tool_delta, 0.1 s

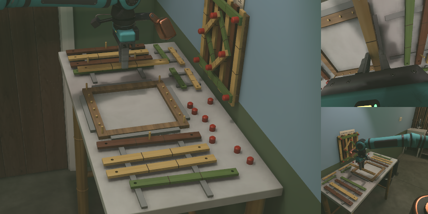R -86 755 1509, 0 100 0, -28 0 96, 25. Camera 853, 2 52 85, 100 -4 0

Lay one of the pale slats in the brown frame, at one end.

R500500510500500500476
